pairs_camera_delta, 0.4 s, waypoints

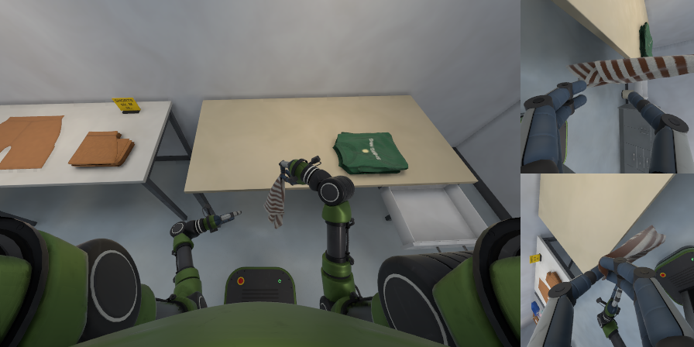R 94 0 694, -30 4 95, 62 77 16, 0, tips 0 -9 144, 12 -1 144, -12 3 146. L -123 197 865, 75 -13 64, 56 -37 -74, 59, tips 0 39 146, 12 -37 147, -12 -37 147. Base. Head 0 57. Camera 1714, 0 -54 -84

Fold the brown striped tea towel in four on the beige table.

R: position x=-1 y=+1 z=+1 rotation rx=+9.1 ry=+11.6 rz=-15.8 thumb thumb_x=+0 thumb_y=+27 thumb_z=-17 index index_x=+0 index_y=-19 index_z=-11 middle middle_x=+0 middle_y=-23 middle_z=-14 | L: grip=+1 thumb thumb_x=+0 thumb_y=+0 thumb_z=+0 index index_x=+0 index_y=+0 index_z=+0 middle middle_x=+0 middle_y=+0 middle_z=+0 | base forward=+0 left=+0 turn_left=+0.0 | head pan=-0.1 tilt=+0.1
